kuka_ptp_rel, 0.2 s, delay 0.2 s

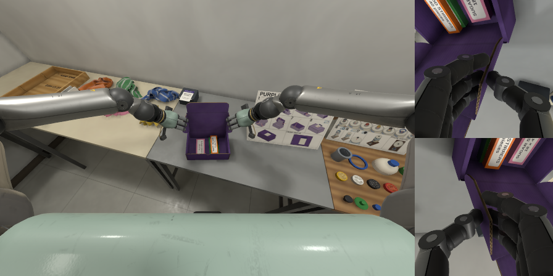R joints 90 51 -108 108 -37 -7 30, 583 -123 1003, 34 46 -82, -44 85 29, 0, tips 0 -9 144, 23 6 146, 0 7 147, -23 7 147. L joints 90 52 -108 111 -36 -9 32, 574 126 1006, 37 -46 -81, 41 86 -30, 0, tips 0 11 144, 23 -3 146, 0 -5 147, -23 -7 148. Torso joints 839. Base. Head 0 56. Camera 125 0 1553, 56 0 -83, 0 -100 0

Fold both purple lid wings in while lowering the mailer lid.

R: PTP_REL {A1 -4.22, A2 0.93, A3 -0.85, A4 5.11, A5 6.70, A6 -12.01, A7 2.07}
L: PTP_REL {A1 -3.57, A2 0.58, A3 -2.18, A4 4.65, A5 8.02, A6 -11.81, A7 1.26}
